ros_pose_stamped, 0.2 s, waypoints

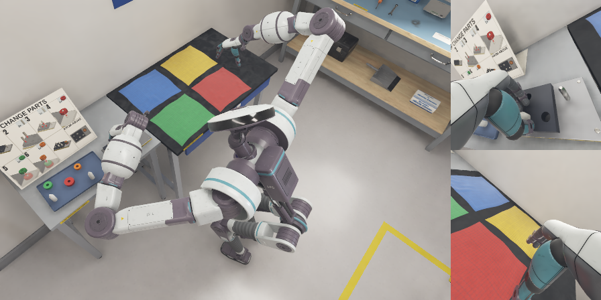R 543 -630 959, 0 0 -100, 100 0 0, 119, tips 21 -14 152, 30 130 154, 6 130 155. L 724 127 877, -5 8 -100, -97 -23 3, 31, tips 21 -34 153, 30 -88 155, 6 -82 154. Base. Camera -53 646 2158, 21 -50 -84, -87 -48 7
right_pose: {position: {x: 0.5434, y: -0.6303, z: 0.9589}, orientation: {x: 0.707, y: 0.707, z: 0.000, w: 0.000}}
right_gripper: {position: 0.1190}
right_thumb: {thumb_x: 0.0213, thumb_y: -0.0136, thumb_z: 0.1519}
right_index: {index_x: 0.0300, index_y: 0.1296, index_z: 0.1536}
right_middle: {middle_x: 0.0057, middle_y: 0.1303, middle_z: 0.1545}
left_pose: {position: {x: 0.7240, y: 0.1271, z: 0.8766}, orientation: {x: -0.781, y: 0.622, z: 0.047, w: 0.016}}
left_gripper: {position: 0.0313}
left_thumb: {thumb_x: 0.0211, thumb_y: -0.0336, thumb_z: 0.1529}
left_index: {index_x: 0.0297, index_y: -0.0885, index_z: 0.1547}
left_middle: {middle_x: 0.0057, middle_y: -0.0820, middle_z: 0.1544}
base: {forward: 0.0000, left: 0.0000, turn_left: 0.000}

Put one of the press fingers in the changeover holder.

right_pose: {position: {x: 0.5435, y: -0.6302, z: 0.9588}, orientation: {x: 0.707, y: 0.707, z: 0.000, w: 0.000}}
right_thumb: {thumb_x: 0.0212, thumb_y: -0.0135, thumb_z: 0.1519}
left_pose: {position: {x: 0.7235, y: 0.1281, z: 0.8812}, orientation: {x: -0.781, y: 0.623, z: 0.045, w: 0.012}}
left_gripper: {position: 0.0342}
left_thumb: {thumb_x: 0.0211, thumb_y: -0.0306, thumb_z: 0.1529}
left_index: {index_x: 0.0296, index_y: -0.0854, index_z: 0.1551}
left_middle: {middle_x: 0.0058, middle_y: -0.0860, middle_z: 0.1544}
base: {forward: -0.0003, left: -0.0001, turn_left: 0.000}
